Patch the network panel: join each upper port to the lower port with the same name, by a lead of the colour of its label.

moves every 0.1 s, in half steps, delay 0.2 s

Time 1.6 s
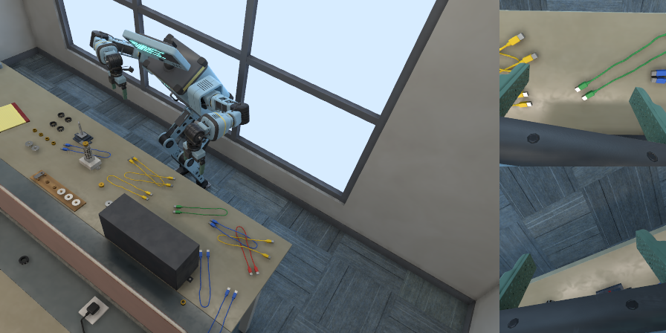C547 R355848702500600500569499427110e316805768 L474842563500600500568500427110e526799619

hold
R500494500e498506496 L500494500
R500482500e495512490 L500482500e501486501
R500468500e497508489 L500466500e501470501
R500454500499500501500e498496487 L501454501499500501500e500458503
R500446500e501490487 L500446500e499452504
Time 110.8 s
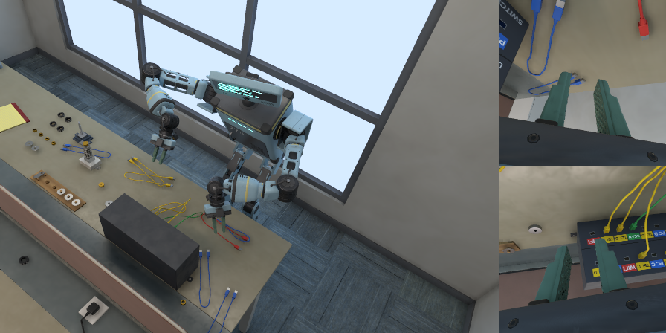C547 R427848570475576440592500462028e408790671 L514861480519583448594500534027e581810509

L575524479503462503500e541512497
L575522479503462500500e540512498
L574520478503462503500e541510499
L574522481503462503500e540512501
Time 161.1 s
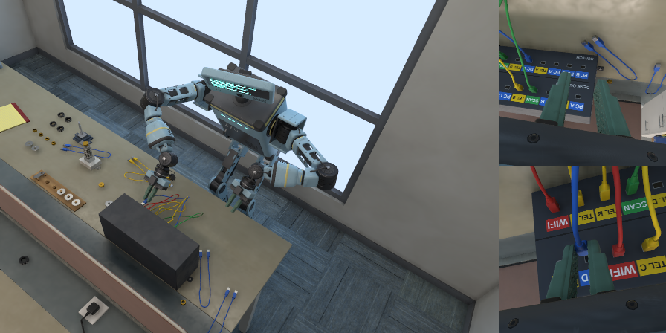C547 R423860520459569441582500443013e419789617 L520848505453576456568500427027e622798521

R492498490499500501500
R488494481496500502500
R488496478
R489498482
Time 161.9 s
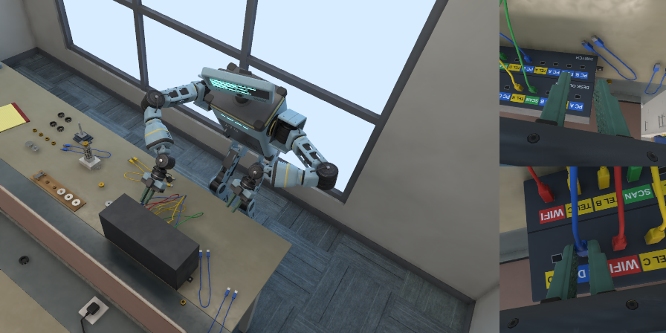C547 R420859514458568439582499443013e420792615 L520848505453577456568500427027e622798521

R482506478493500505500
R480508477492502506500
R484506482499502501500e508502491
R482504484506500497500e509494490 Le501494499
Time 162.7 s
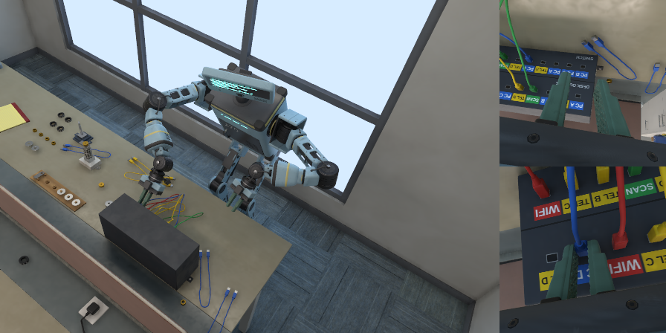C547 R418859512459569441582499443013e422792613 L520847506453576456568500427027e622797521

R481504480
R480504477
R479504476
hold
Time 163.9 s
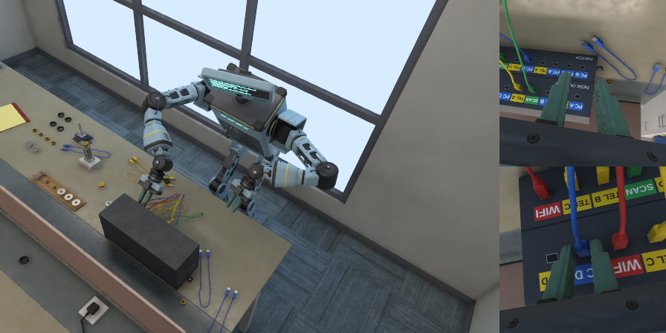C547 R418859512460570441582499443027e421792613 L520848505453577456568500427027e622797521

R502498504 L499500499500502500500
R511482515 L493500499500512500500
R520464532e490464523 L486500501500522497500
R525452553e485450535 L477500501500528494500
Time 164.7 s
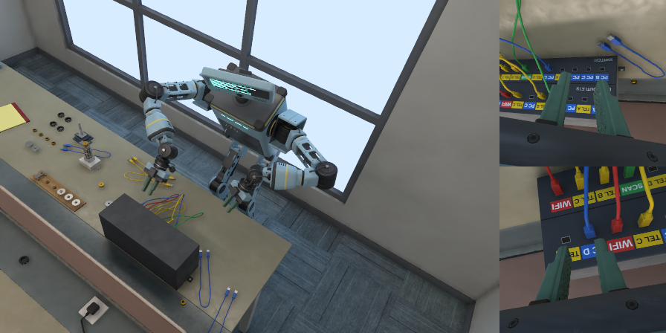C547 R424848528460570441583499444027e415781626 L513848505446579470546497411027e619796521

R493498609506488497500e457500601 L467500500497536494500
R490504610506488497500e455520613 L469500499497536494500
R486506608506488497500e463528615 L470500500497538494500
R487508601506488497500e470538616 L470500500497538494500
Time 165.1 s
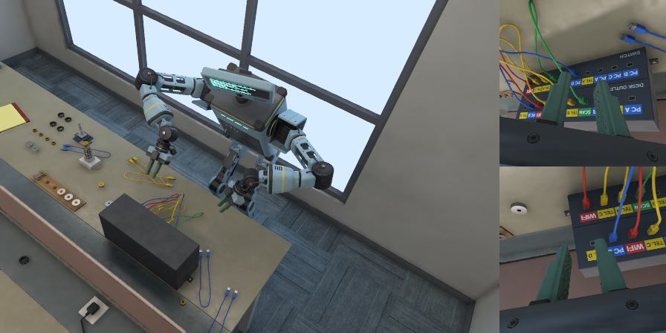C547 R423846552467573440587499451027e405780648 L507848505444581484519494402027e614794518

R488508594506488497500e483538608 L472500499497536494500
R490508577507490498500e492528590 L472500499496536496500
R492504557504492498500e498526571 L472500499496538496500
R494502530e501518538 L472500499494538495500
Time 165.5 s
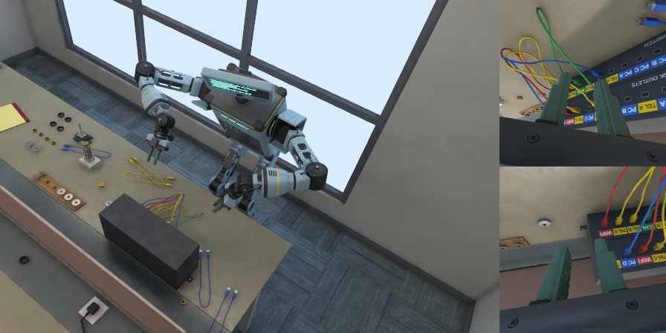C547 R420848572473576440591500458027e401788672 L500848505444583498490491401027e606794516

R498502509501498499500 L472500499493536496500
L471500496494536497500
L473502497496536496500
R500500500 L472498499494536497500
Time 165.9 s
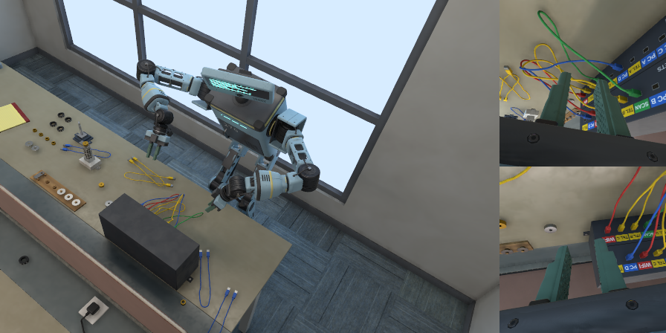C547 R419848576475576441592499461027e401790677 L494848505449585510462488408027e597796514

L472500499493538499500e455502497
L473500497493538499500
L473500497494536497500
L473500497493536499500
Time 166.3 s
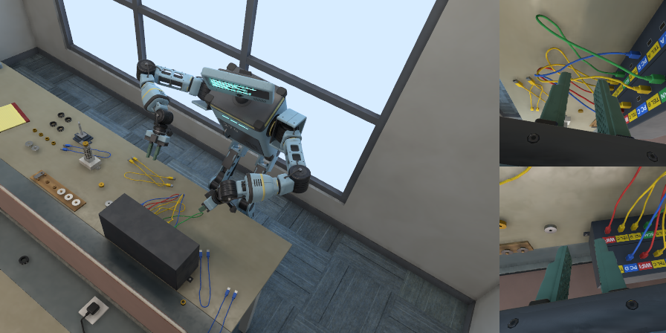C547 R419848576475577441592499460027e401790677 L487847504454587521438485423027e587797513

L473500497493536499500
L474500498493534499500
L477500498494532500500
L481500497494530500500
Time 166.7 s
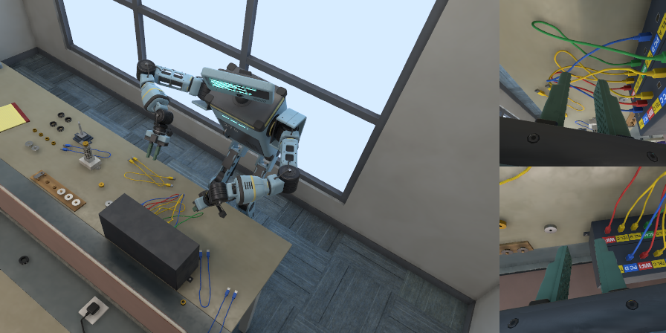C547 R419848576475576441592499460027e401790677 L482847504462588528419483444027e575799514

L486498498496526502500e466494507
L493500499497514500500e482492505
hold
L500502500
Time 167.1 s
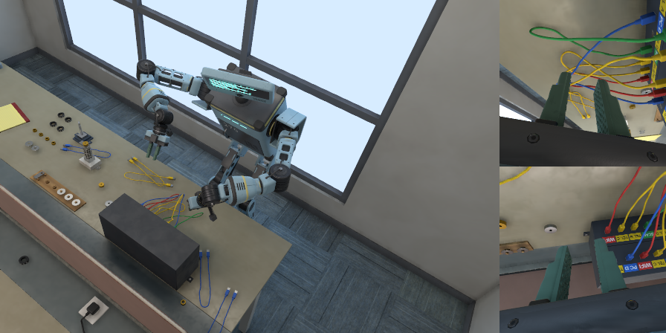C547 R419848576475576441592499460027e401790677 L478847504467589532410481460027e568799515

hold
hold
B501503500
B504509500
B506515500
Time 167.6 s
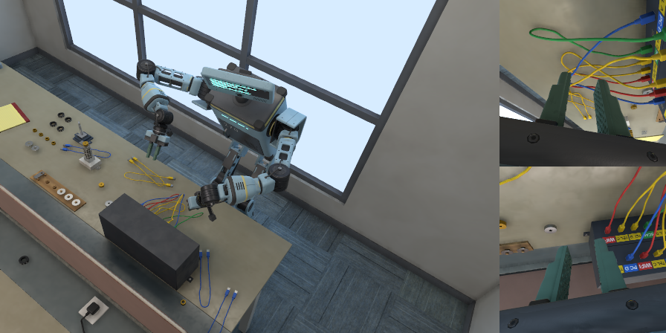C547 R419848576475576441592499460027e401790677 L478847503467589531410481460027e568799515

B508521500
B510526501
B512530501
B514532500
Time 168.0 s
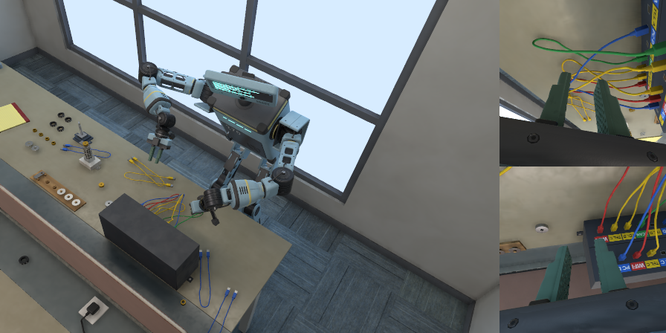C547 R424848568475576441592499460027e406790669 L484847496467589531410481460027e573799507

B514534500
B514534501
B513533501
B513532500
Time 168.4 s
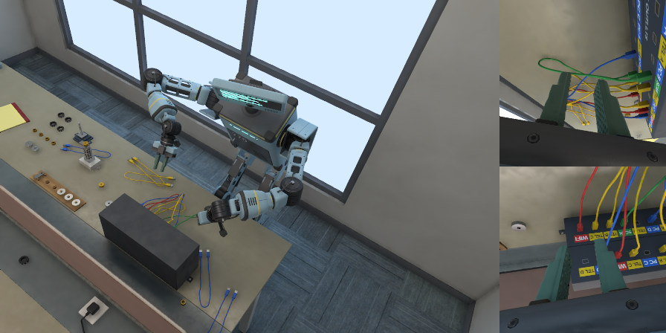C547 R433848554475577441592499461027e415790655 L493847482467589531410481460027e582799494

B512529500
B510525500
B508519501
B506514501
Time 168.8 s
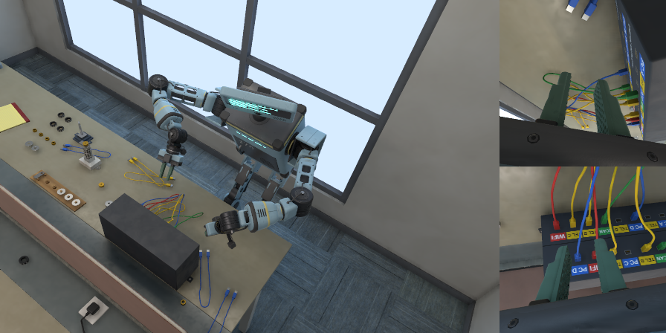C547 R441848542475577441592499461027e423790643 L501848470467589532411481459027e590799482

B503508500
hold
hold
hold
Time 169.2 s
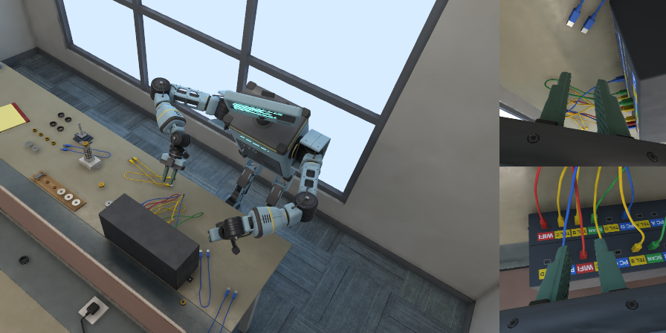C547 R444848538475577441592499461027e425790640 L503847466467589532411481459027e592799478

hold
hold
hold
hold
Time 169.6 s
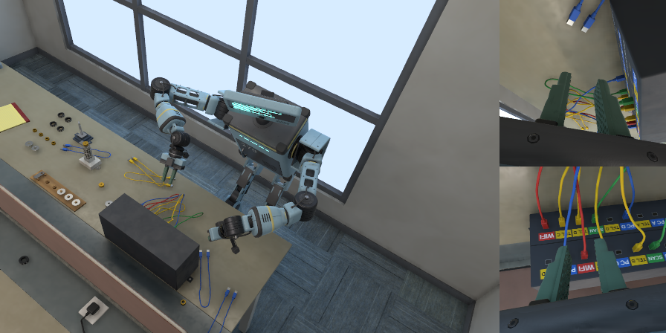C547 R443848539475577441592499461027e425790640 L503847466467589531411481459027e592799478

L500522500
L499548499
L497574500
L497588500e492540500
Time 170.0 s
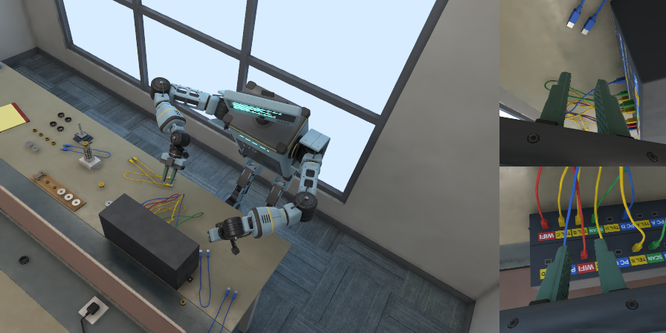C547 R443848539475576441592499461027e425790640 L503852466467589531410481459027e592802478

L497596500e492542503
L497592500e492546506
L500574500e490540505
L500552500e493526505
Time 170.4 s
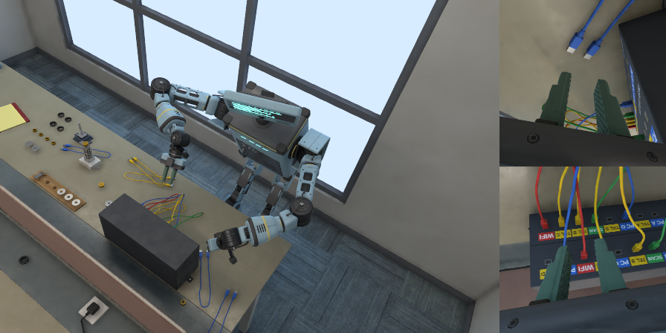C547 R443848539475576441592499461027e425790640 L502872466467589532410481460027e590811479

L500528500
hold
L500500500
hold
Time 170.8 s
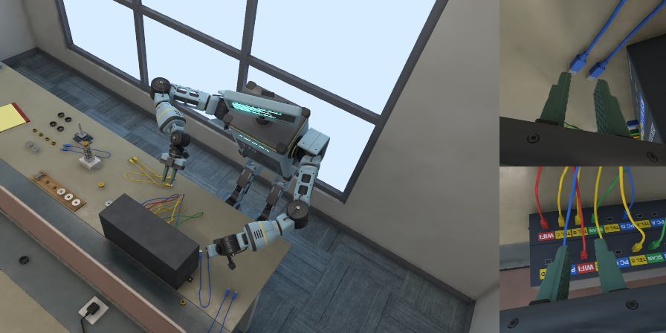C547 R443848539475576441592499461027e425790640 L502880466467589531411481459027e589815480

L499502501500500500504
L492514512504500501500
L484530523509498505500
L484540523510498507500
L490542518510498504500
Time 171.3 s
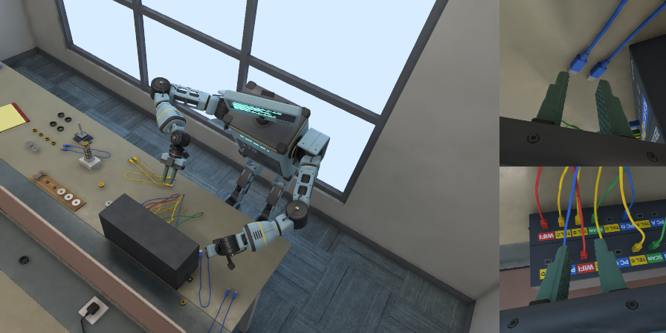C547 R443848539475576441592499461027e425790640 L500883469466587534411481458031e588818480

L493538510
L497532503
L500518500
hold
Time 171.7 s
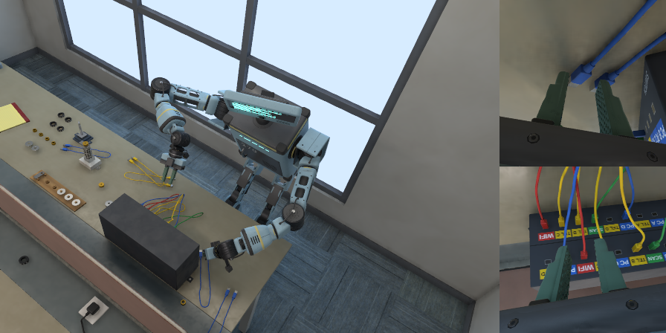C547 R443848539475577441592499461027e425790640 L499891471464585538412482457031e586824482

hold
L500500500500500500469
hold
hold
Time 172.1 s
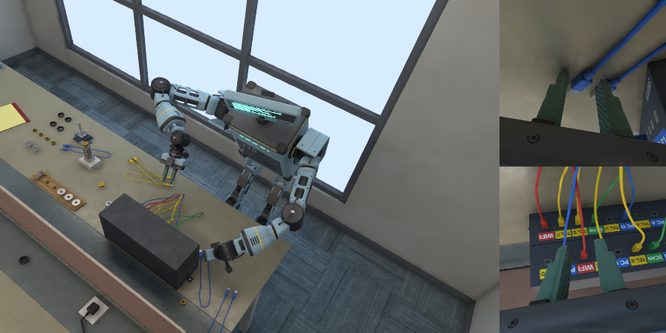C547 R443848539475576441592499461027e425790640 L499892471464585538412482457021e586825482

hold
R499502499501502499523 L501500501
R497506492508508497500 L501482501
R496512483515514495500 L501458499e509470490
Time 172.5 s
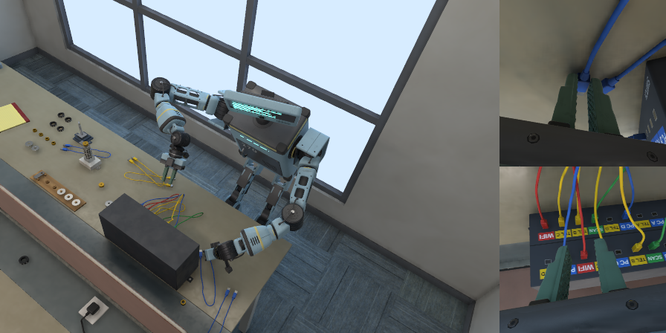C547 R443848539475577441592499460029e425789640 L499892471464585538412481457013e586824482

R502516474519518491500 L501432499e515456487
R508518470522522488500 L500414500e518454489
R518514468523522486500 L499400499504494501500e518450489
R527512467525524485500 L499392499507488501500e522448490
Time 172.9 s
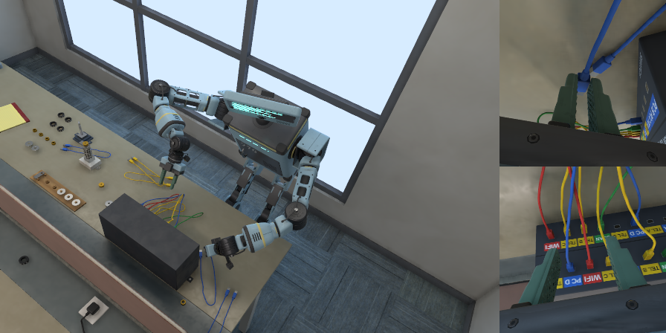C547 R444851534474586456586499448050e426785626 L499878471463585537412481457013e589816480

R531510469523524483500 L499390501511484502500e524452492
R535508470522524482500 L497388500511480502500e519452493
R538508470522524482500 L496388502513480504500e520454496
R538506470520524481500 L497388500513478504500e521454498
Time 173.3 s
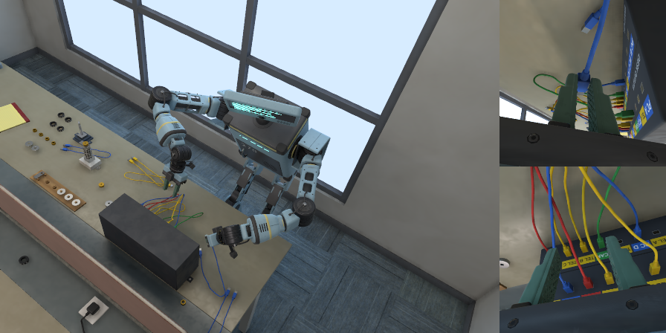C547 R451854527480595476575499434050e430782607 L499854471458582538418483445013e594805478

R540506471519524479500 L497390500513478504500e517456499
R540506471519524479500 L496390499512478505500e516458501
R541504470517524478500 L494388500512478505500e513454504
R542506471516526477500 L496390499512478505500e513456506
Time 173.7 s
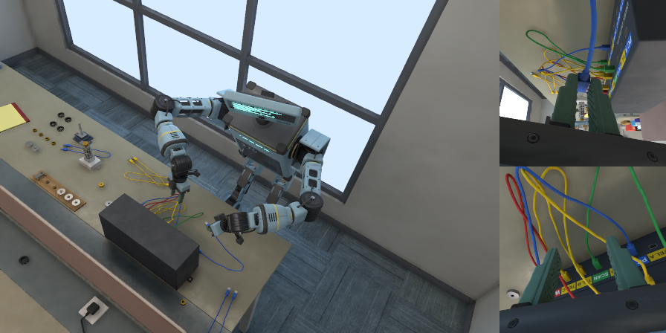C547 R460855520493600494561500421050e436783593 L498829471448577538429487431013e598795478

R542502471513526477500 L497386497510478507500e510454507
R544506472514524475500 L497392497512478508500e507458507
R544502469511524475500 L496388499510478509500e508454510
R545506471511524475500 L494388500510478509500e505452512
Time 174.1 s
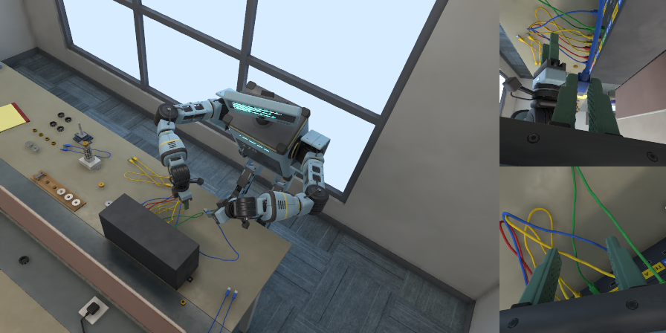C547 R470856513512599505545500410050e441788583 L497804471439571535443490419012e600785479

R545504471510524474500 L493388505509476508500
R547506472509524473500 L495390512509476508500
R550506472507524471500 L494392522508478510500
R550506472506524473500 L490398532509478511500e507450519
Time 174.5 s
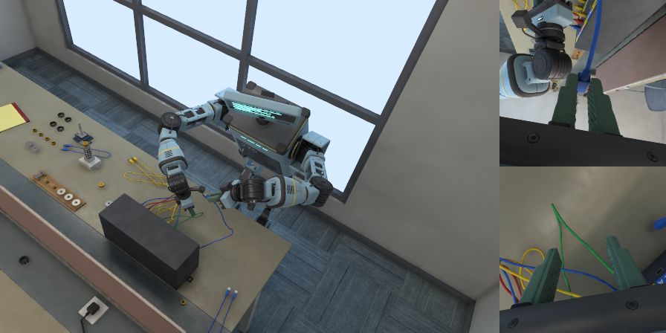C547 R480857507533594510527500404050e445794576 L496779472429565528459494409012e601775482

R550506475503524473500 L488408552509476511500e518450522
R550508478501526472500 L488424570508476510500e522452523
R547510483501524472500 L487452580506478511500e523468516
R543510488502522474500 L487476583506480511500e522482509
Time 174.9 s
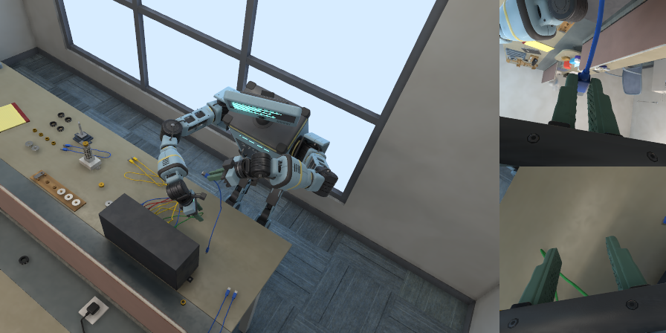C547 R491858501554584505509500400050e446802574 L494759483420557518476497403012e605764487

R538510491500520476500 L489492571506480508500e514490505
R529506494499518480500 L491496554505484507500e507492504
R515504498499510489500 L494498530503492506500e504498501
hold
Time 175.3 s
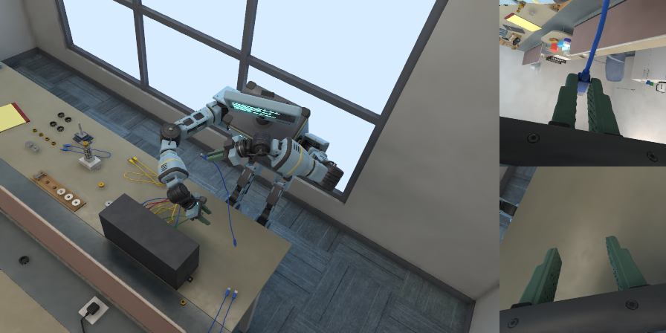C547 R499860499568573496493500400050e444808576 L491756499414551508491499400012e608761489

hold
hold
hold
hold
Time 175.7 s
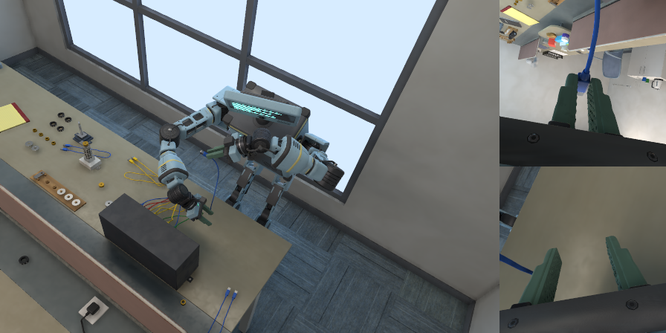C547 R500860499569572495492500400050e444809576 L491756500414550507492500400012e608761489

hold
hold
hold
hold
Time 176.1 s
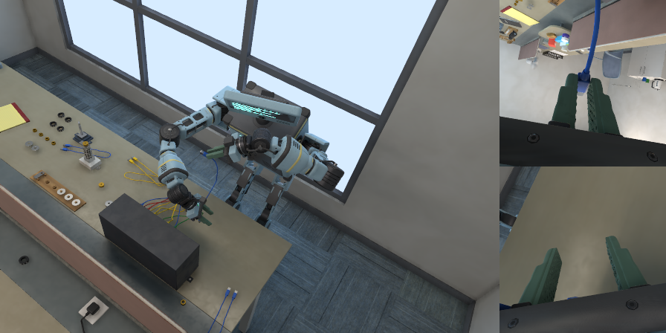C547 R500860499569572495492500400050e444809576 L491756500414550507492500400012e608761489

hold
hold
hold
hold
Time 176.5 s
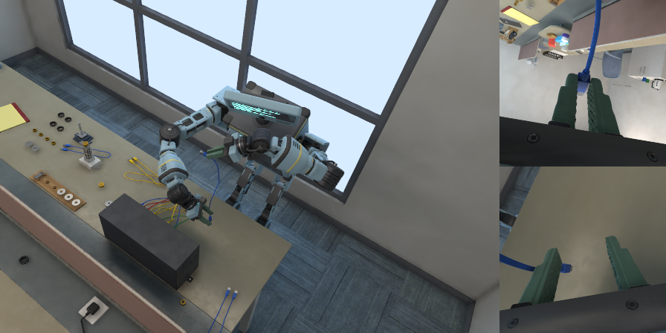C547 R500860499569572495492500400050e444809576 L491756500414550507492500400012e608761489

hold
hold
hold
hold
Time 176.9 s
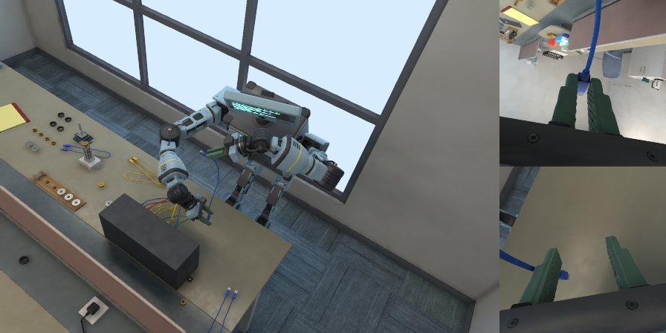C547 R500860499569572495492500400050e444809576 L491756500414550507492500400012e608761489

hold
hold
R488500516499508501500
R475502534494516503500
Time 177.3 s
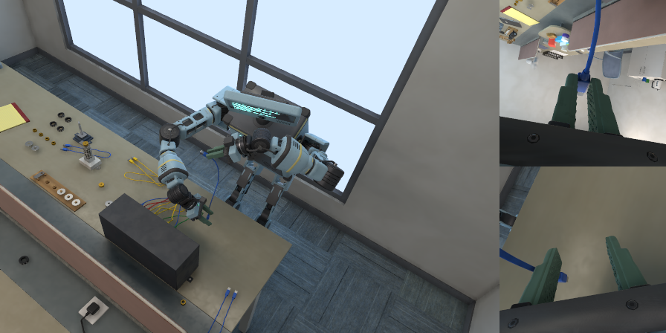C547 R500860499569572495492500400050e444809576 L491756500414550507492500400012e608761489

R462500552493522505500e444478576
R455500562495526506500e446472583
R460498553496524504500e457480577
R472500537497518503500e473484557 L500500500
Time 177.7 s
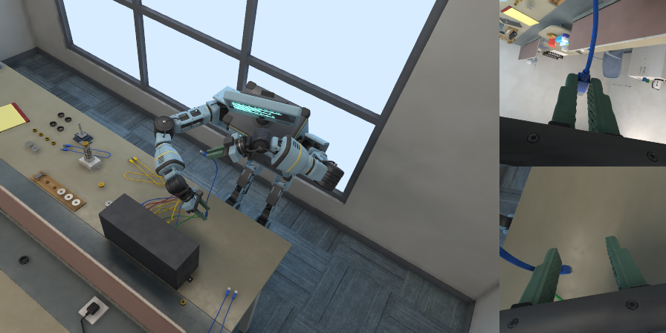C547 R492860509564574481476496403050e433804592 L491756500414550507492500400012e608761488

R485500519499510501500
hold
R500502500
hold
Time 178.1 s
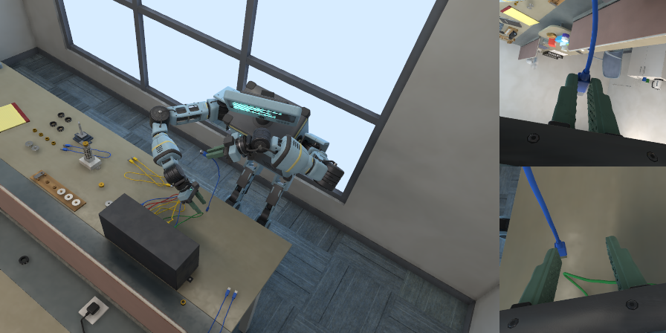C547 R488860514561575474468494406050e429802600 L491756500414550507492500400012e608761489

hold
hold
hold
hold
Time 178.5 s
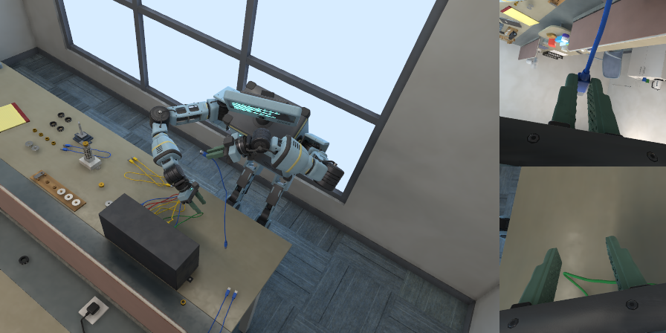C547 R488860514561575474468494405050e429802600 L491756500414550507492500400012e608761489

hold
hold
hold
hold
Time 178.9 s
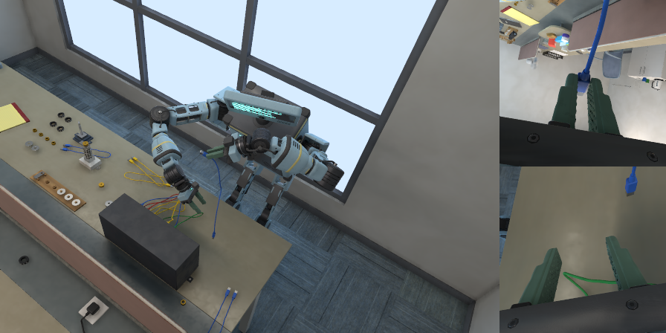C547 R488860514561575475468494405050e429802600 L491756500414550507492500400012e608761489

hold
hold
hold
hold
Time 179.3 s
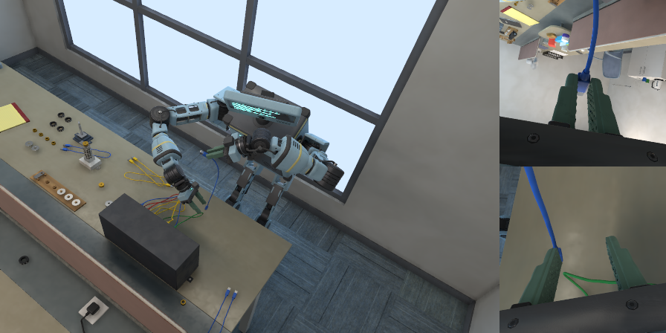C547 R488860514561575475468494405050e429802600 L491756500414550507492500400012e608761489

hold
hold
hold
hold
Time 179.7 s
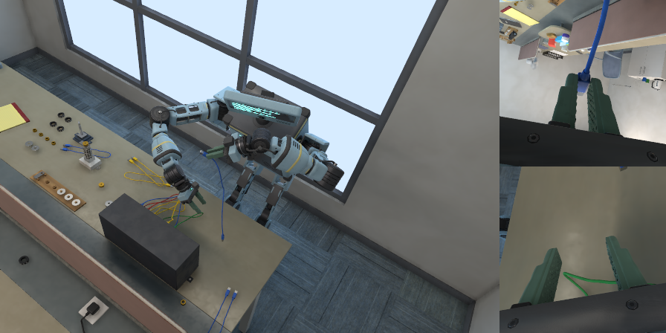C547 R488860514561575475468494405050e430802600 L491756500414550507492500400012e608761489

hold
hold
hold
hold
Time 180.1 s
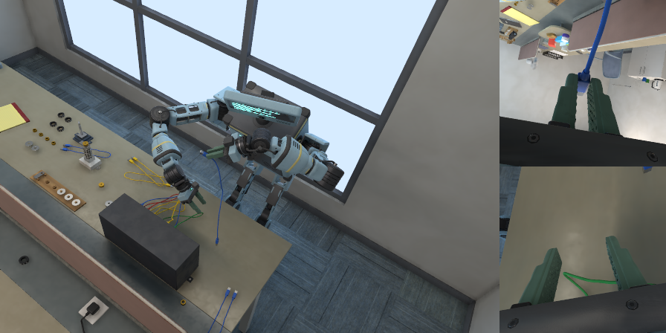C547 R488860514561575475468494405050e429802600 L491756500414550507492500400012e608761489

hold
hold
hold
hold
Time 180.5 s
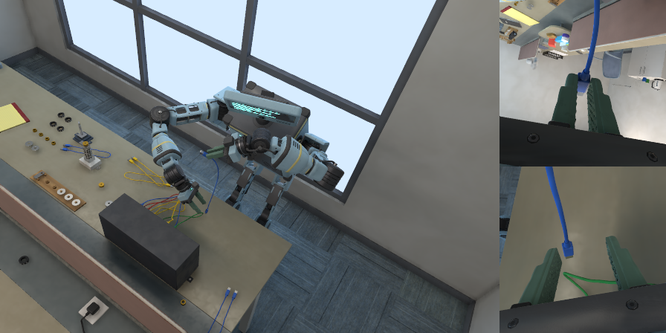C547 R488860514561575475468494405050e429802600 L491756500414550507492500400012e608761489

hold
hold
hold
hold
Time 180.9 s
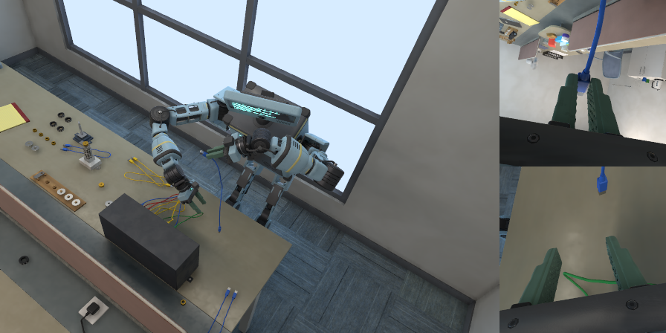C547 R488860514561575475468494405050e429802600 L491756500414550507492500400012e608761489

hold
hold
hold
hold
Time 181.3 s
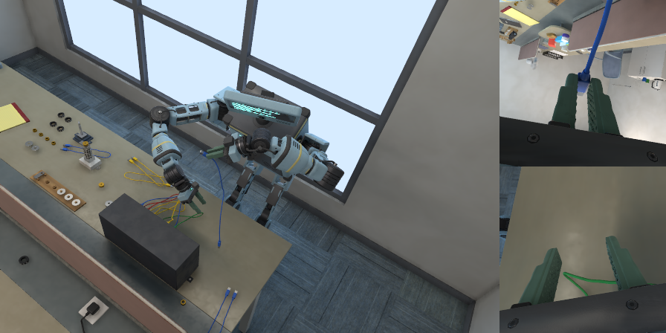C547 R488860514561575475468494405050e429802600 L491756500414550507492500400012e608761489

hold
hold
hold
hold
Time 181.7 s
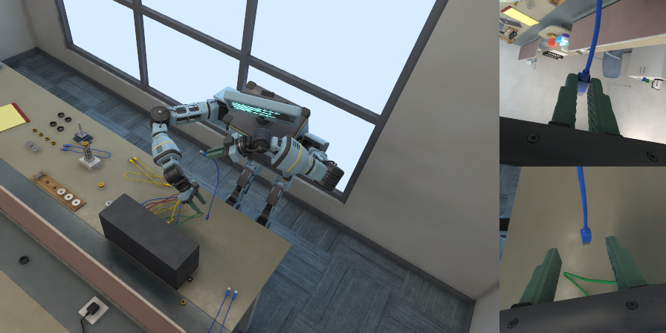C547 R488860514561575475468494405050e429802600 L491756500414550507492500400012e608761489

hold
hold
hold
hold
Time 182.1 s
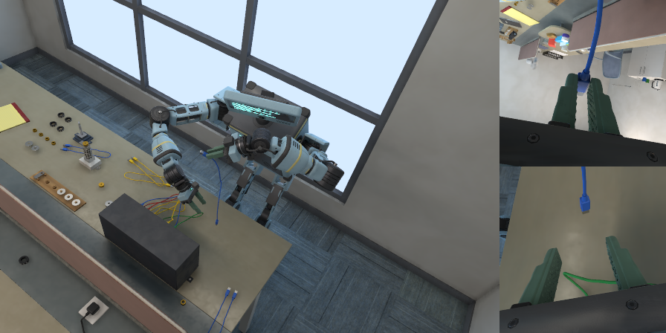C547 R488860514561575475468494405050e429802600 L491756500414550507492500400012e608761489

hold
hold
hold
hold
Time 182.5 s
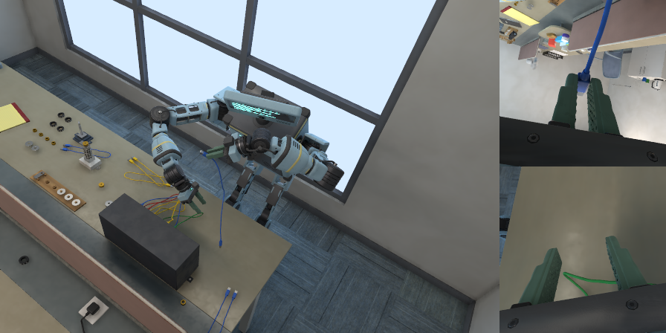C547 R488860514561575475468494405050e429802600 L491756500414550507492500400012e608761489

hold
hold
hold
hold
